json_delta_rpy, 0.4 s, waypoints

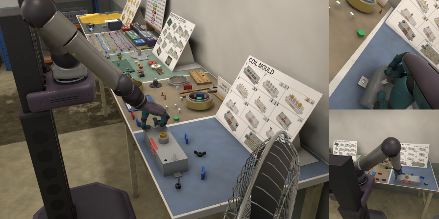R 339 -268 51, 0 -1 -100, 100 0 0, 22, tips 16 20 107, 17 71 108, 6 44 73, -10 40 65, -21 38 58. Base. Camera 46 -1335 706, 26 85 -46, 95 -32 -4

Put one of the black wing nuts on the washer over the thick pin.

{"arm": {"position": {"x": -0.4, "y": 1.0, "z": 56.4}, "grip": 0.20, "thumb": {"thumb_x": 0.3, "thumb_y": 3.6, "thumb_z": -0.5}, "index": {"index_x": 0.5, "index_y": 0.2, "index_z": 0.0}, "middle": {"middle_x": 0.0, "middle_y": -0.3, "middle_z": 0.6}, "ring": {"ring_x": 0.0, "ring_y": 0.3, "ring_z": 0.7}, "little": {"little_x": 0.0, "little_y": 0.1, "little_z": 1.3}}}
